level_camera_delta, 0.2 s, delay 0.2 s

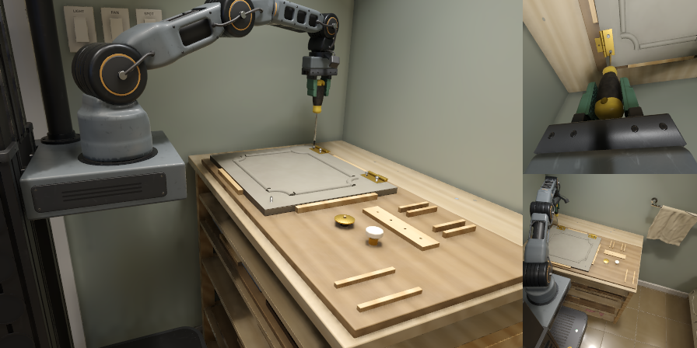R 176 149 1180, -1 100 -1, -91 -1 -42, 33. Base. Camera 362, 0 33 94, 100 -1 0

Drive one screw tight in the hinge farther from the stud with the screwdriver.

R497500499501392501468 B500500500
